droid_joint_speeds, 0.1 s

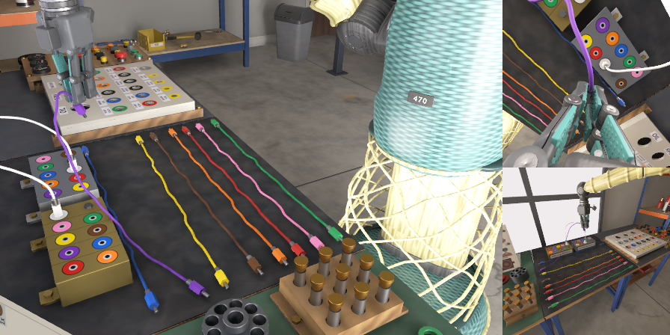R joints 145 39 22 87 -47 -75 5, 783 -444 225, -4 -1 -100, 18 -98 1, 8. Torso joints 475. Base. Camera 1183 324 531, -66 -56 -51, -65 76 0

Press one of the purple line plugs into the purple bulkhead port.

[0.19, 0.06, -0.03, 0.30, -0.17, 0.57, 0.72, 1.00, -0.017, 0.000, 0.000, 0.00]
